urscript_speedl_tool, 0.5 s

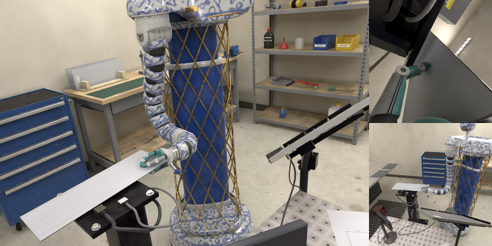R -231 586 1039, -68 -13 -72, 9 -99 10, 0, tips 0 -11 146, 5 1 145, -5 1 145. Camera 613, -4 37 93, 99 11 0

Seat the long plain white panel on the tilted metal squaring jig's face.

speedl(in_tool([0.002, 0.144, 0.024, -0.03, 0.00, 0.00]), a=5)
rq_move(190)
set_thumb([0.000, 0.000, 0.000])
set_index([0.000, 0.000, 0.000])
set_middle([-0.001, 0.002, 0.002])
